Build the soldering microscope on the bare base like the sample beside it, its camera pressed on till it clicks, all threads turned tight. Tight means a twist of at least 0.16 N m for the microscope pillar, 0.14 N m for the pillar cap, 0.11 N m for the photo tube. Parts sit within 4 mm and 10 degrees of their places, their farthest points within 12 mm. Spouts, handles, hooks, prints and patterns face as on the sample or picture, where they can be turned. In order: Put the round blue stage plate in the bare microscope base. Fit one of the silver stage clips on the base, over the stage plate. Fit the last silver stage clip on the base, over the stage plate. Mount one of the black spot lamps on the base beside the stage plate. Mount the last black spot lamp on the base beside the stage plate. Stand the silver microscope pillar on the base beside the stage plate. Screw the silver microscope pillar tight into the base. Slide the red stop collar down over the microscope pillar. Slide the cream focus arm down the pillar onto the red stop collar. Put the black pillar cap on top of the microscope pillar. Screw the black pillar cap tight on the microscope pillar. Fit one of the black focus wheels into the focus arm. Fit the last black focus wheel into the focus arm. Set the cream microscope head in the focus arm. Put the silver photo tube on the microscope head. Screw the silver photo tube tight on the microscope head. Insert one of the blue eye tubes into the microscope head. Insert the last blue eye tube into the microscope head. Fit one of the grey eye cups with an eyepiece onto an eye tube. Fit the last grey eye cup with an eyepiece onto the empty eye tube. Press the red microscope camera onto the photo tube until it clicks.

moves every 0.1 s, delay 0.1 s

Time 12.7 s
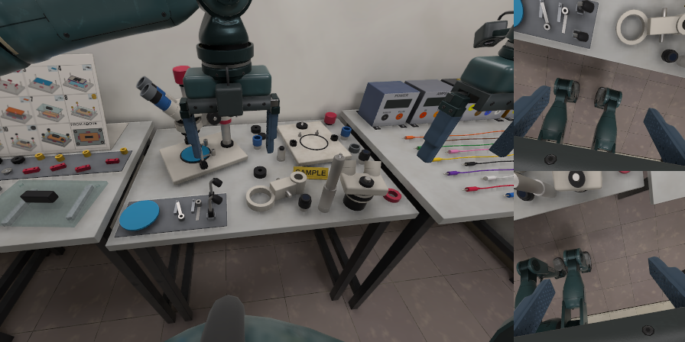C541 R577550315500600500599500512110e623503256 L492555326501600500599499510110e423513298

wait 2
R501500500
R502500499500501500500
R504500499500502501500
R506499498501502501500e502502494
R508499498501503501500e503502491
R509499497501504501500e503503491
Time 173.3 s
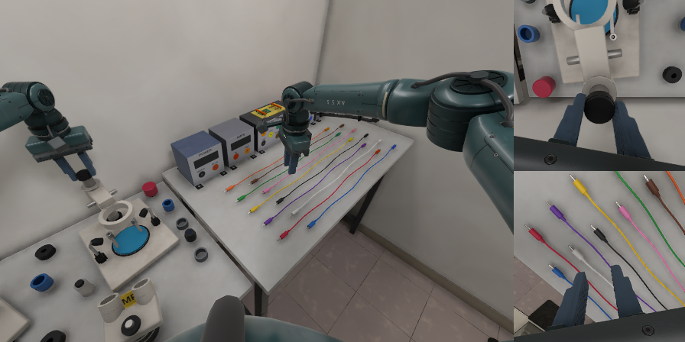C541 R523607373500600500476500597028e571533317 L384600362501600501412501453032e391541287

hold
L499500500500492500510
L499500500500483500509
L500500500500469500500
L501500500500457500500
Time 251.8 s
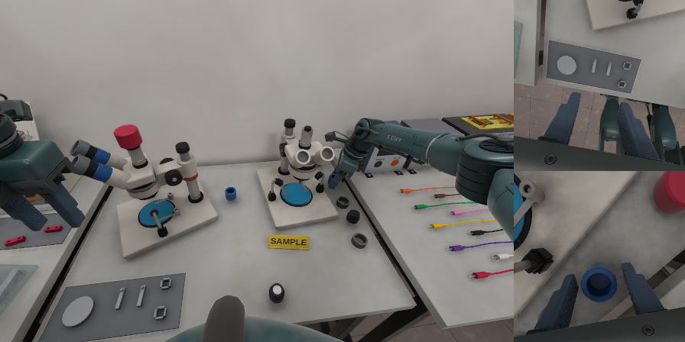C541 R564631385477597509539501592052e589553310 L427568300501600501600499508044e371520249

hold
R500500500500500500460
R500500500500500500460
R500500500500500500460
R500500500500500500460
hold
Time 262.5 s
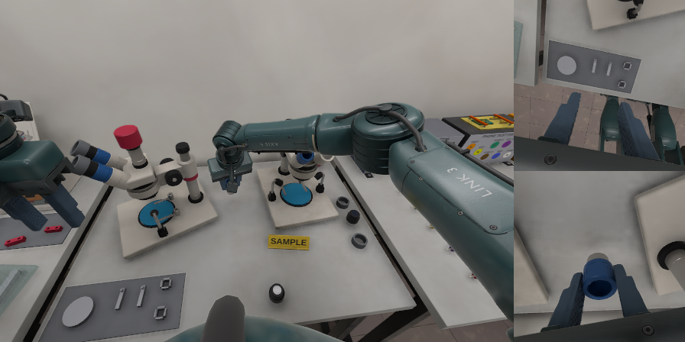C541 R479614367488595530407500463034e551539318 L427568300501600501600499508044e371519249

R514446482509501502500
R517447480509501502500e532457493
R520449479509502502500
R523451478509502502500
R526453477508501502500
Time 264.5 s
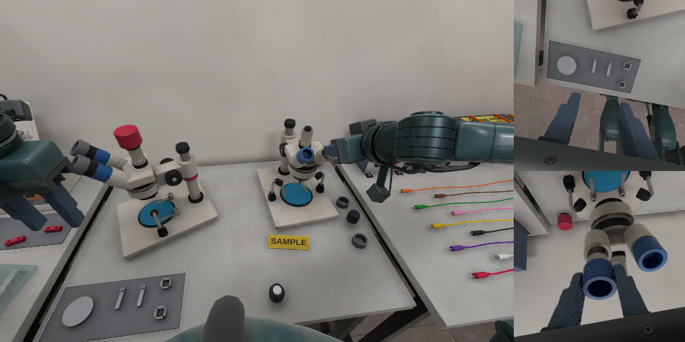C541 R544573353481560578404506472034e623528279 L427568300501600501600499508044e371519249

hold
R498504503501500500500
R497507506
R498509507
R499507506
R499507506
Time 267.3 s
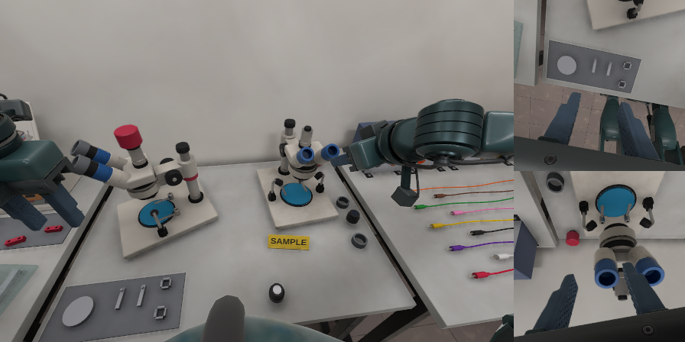C541 R551577346484574565409514462054e626529274 L427568300501600501600499508044e371519249

R522548520480488487500
R521549522480487488500
R519548523480487489500
R517548523480486490500
R516547521480486491500
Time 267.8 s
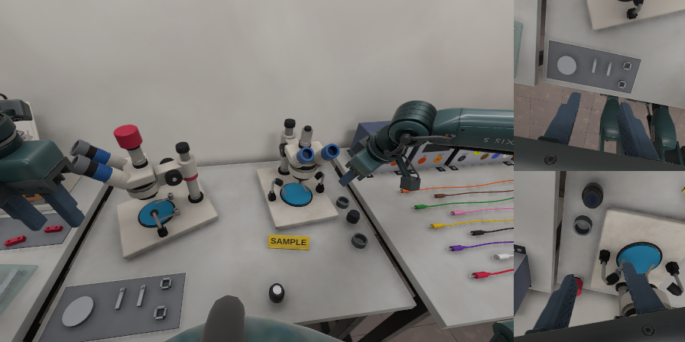C541 R561599356491593535421515441054e619528285 L427568300501600501600499508044e371519249

R516547520480486492500
R512540516483488494500
R507529509488491496500
R504517504493495497500
hold
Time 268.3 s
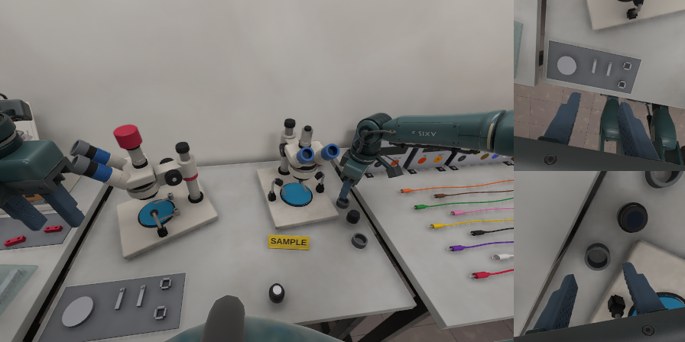C541 R568622364499600501438500421054e602537304 L427568300501600501600499508044e371519249

hold
hold
hold
R500507500
R500514500
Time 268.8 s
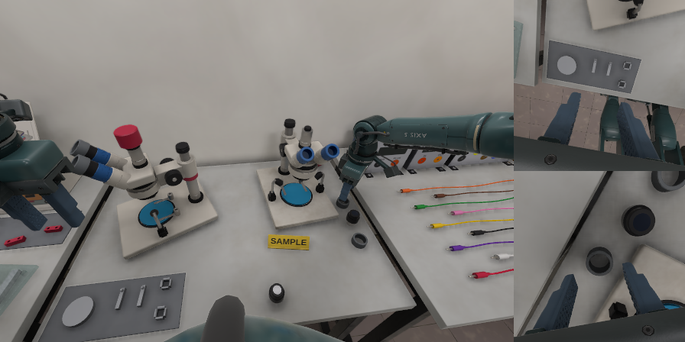C541 R568623365500600500439500421054e601537304 L427568300501600501600499508044e371519249

R500522500
R501526500
R500523500
R500516500
R500508500
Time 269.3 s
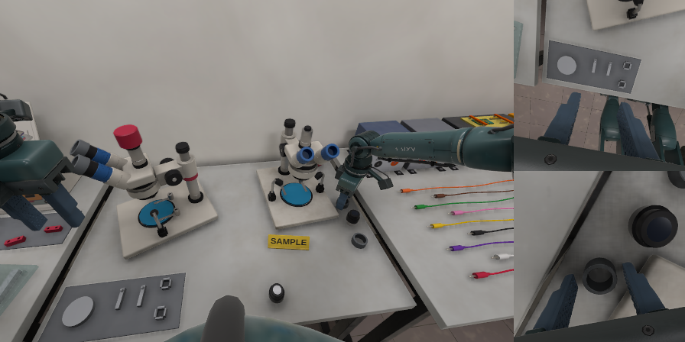C541 R568635365500600500439500421054e599543306 L427568300501600501600499508044e371519249

hold
hold
hold
R500499500500500501460
R500500500500500501460
R500500500500500500460
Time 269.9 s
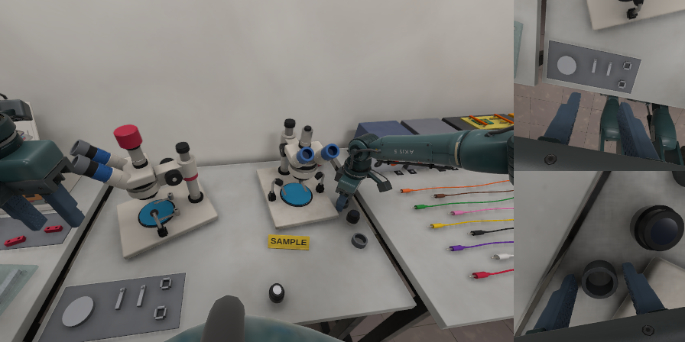C541 R568636364499600500439499421044e599544306 L427568300501600501600499508044e371519249

R500500500500500500460
R499500500500500500462
hold
R500500500
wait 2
R500496501
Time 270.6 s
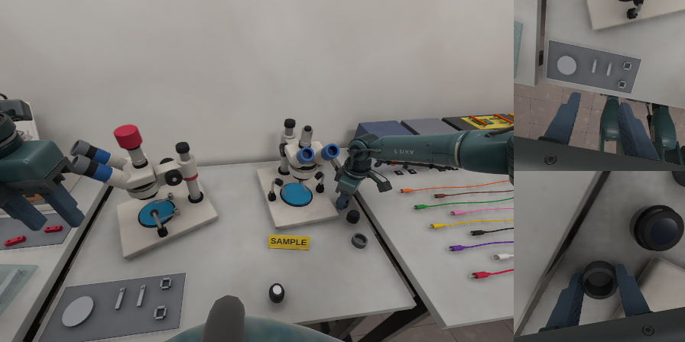C541 R568636364499600500439499421036e599544306 L427568300501600501600499508044e371519249

R500492501
R500482500
R503473498e507483495
R511460496
R521454492
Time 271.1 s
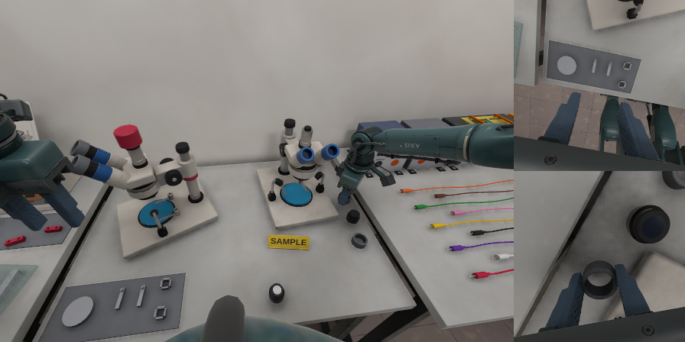C541 R569627364499600500439500421036e603538303 L427569300501600501600499508044e371519249

R529458486
R532468480
R520484475
R502498473
R481512474
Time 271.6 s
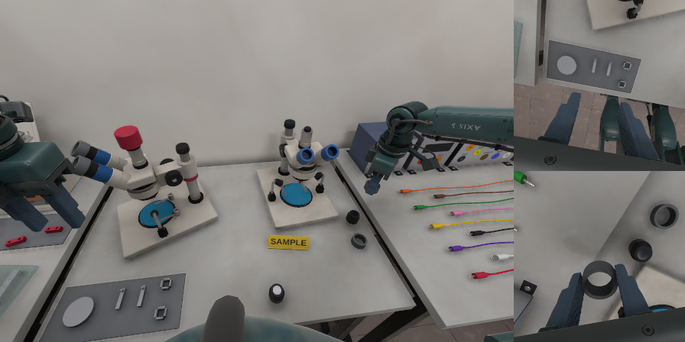C541 R581611355499600501439500421036e615532291 L427569300501600501600499508044e371519249

R468520477
R470523484
R480519492e495511507
R491511497e497508504
hold
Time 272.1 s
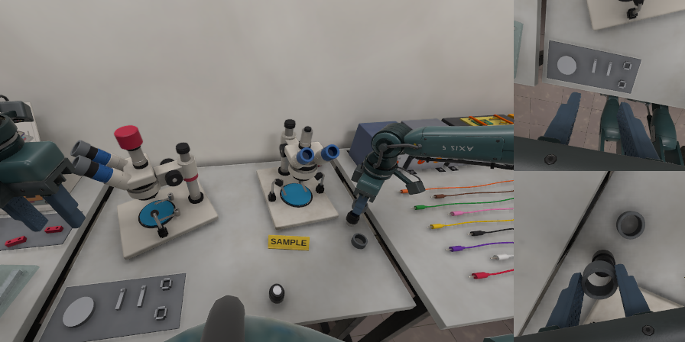C541 R569620347499600500439500421036e614536293 L427568300501600501600499508044e371519249

hold
R500500500
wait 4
R501501500
hold
hold
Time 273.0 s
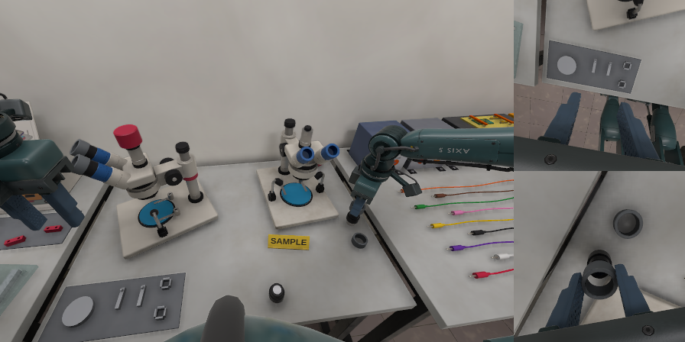C541 R569620347499600500439500421036e614535293 L427568300501600501600499508044e371519249

hold
R500504500
R500509500
R500511499
R500510500
R500510500
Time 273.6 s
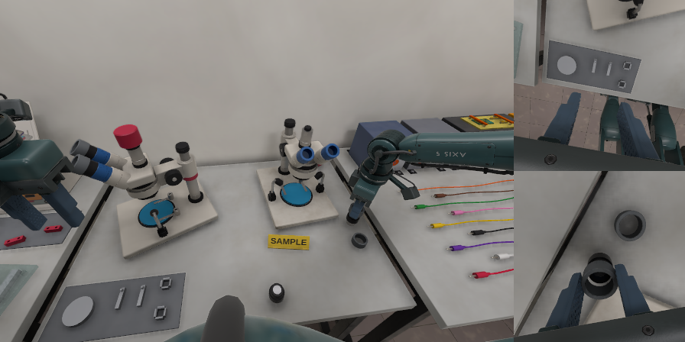C541 R569623346499600500439500421036e613537293 L427568300501600501600499508044e371519249

R500511500
R501513500
R501514500
hold
hold
